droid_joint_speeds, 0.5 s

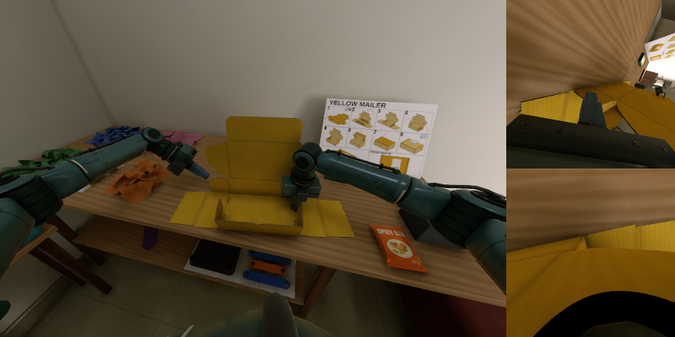R joints 75 24 -81 85 73 -89 57, 514 -87 15, 7 1 -100, 4 -100 0, 2. L joints 74 47 -77 61 127 -75 8, 574 238 71, 5 -73 -68, 2 -68 74, 0. Torso joints 295. Base. Camera 114 10 458, 80 9 -59, 11 -99 0

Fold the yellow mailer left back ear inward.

[-0.01, 0.00, 0.00, -0.01, -0.01, 0.01, -0.01, 1.00, 0.18, 0.43, -0.41, 1.34, -1.09, 0.92, 1.24, 1.00, 0.005, 0.000, 0.000, 0.000]
